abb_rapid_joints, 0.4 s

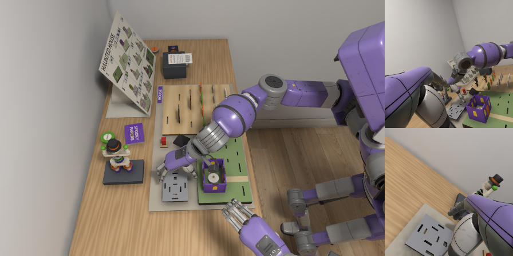R joints 129 3 -88 56 64 -72 53, 692 58 91, 0 0 -100, 100 7 0, 96, tips 15 -9 124, 24 103 125, 6 103 126, -10 40 66. L joints 114 83 -58 105 134 -54 -19, 498 248 230, 12 -56 -82, -70 53 -47, 96, tips 15 12 123, 21 -106 124, 4 -106 125, -13 -107 122. Torso joints 312. Base. Camera 629 485 887, 2 -62 -78, -100 -4 0
T_ROB_R: MoveAbsJ [129.4,2.8,-87.5,56.4,64.2,-71.9,52.9], vmax, fine, tool0;
T_ROB_R: g_MoveTo 96.0;
T_ROB_R: Set_thumb [15.1,-9.0,123.9];
T_ROB_R: Set_index [24.1,102.6,125.3];
T_ROB_R: Set_middle [5.9,102.6,126.0];
T_ROB_R: Set_ring [-9.9,40.3,65.6];
T_ROB_L: MoveAbsJ [113.5,82.5,-58.4,104.6,133.8,-53.7,-18.9], vmax, fine, tool0;
T_ROB_L: g_MoveTo 96.0;
T_ROB_L: Set_thumb [15.1,12.0,123.1];
T_ROB_L: Set_index [21.1,-105.7,124.2];
T_ROB_L: Set_middle [4.0,-106.2,125.3];
T_ROB_L: Set_ring [-12.5,-106.9,121.6];
Set_torso [311.7];
Set_base [0.0,0.0,0.0];

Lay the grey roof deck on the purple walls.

T_ROB_R: MoveAbsJ [124.7,0.7,-89.2,51.8,61.3,-66.9,52.6], vmax, fine, tool0;
T_ROB_R: g_MoveTo 95.6;
T_ROB_R: Set_thumb [15.2,-10.1,123.7];
T_ROB_R: Set_index [24.1,104.5,124.6];
T_ROB_R: Set_middle [5.8,104.0,125.9];
T_ROB_R: Set_ring [-9.9,40.6,65.7];
T_ROB_L: MoveAbsJ [113.1,82.7,-58.6,104.7,134.1,-53.3,-19.3], vmax, fine, tool0;
Set_torso [314.5];
Set_base [0.3,-0.1,0.0];
